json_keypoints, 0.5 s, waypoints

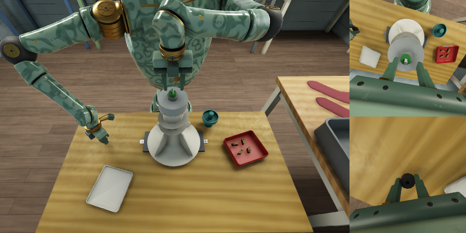R 241 -448 47, -1 -1 -100, 88 47 -1, 31. L 358 -106 401, 1 1 -100, 35 94 1, 44. Base. Camera 743 -247 794, -55 20 -81, 36 93 -1
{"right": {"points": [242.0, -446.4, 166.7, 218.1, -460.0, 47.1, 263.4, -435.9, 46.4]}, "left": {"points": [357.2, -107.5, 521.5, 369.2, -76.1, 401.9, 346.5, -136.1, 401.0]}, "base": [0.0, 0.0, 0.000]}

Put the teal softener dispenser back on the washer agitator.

{"right": {"points": [272.2, -393.9, 272.3, 263.9, -402.5, 152.5, 277.5, -387.8, 152.2]}, "left": {"points": [347.5, -14.0, 509.5, 361.1, 21.5, 389.9, 335.1, -46.8, 389.0]}, "base": [-0.1, 0.0, 0.000]}
